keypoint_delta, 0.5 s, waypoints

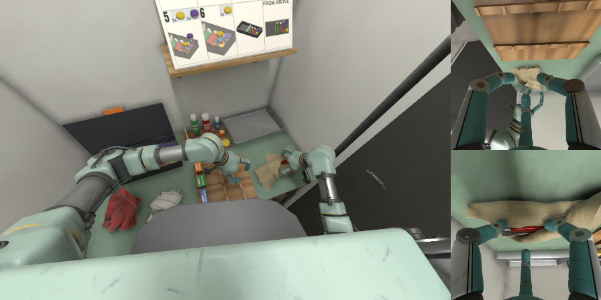R 305 685 397, -15 89 42, -96 -24 16, 69, tips 0 -43 147, 37 22 147, -37 21 147. L 60 596 305, 49 87 11, -61 25 75, 43, tips 0 30 147, 26 -15 147, -26 -15 147. Base. Head -5 55. Camera 1531, 0 82 57, 100 0 0

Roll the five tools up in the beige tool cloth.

R494483510439487505563518484t500528492i468481488m533481487 L500500500503499497497501504t500500500i500500500m500500500 B500500500
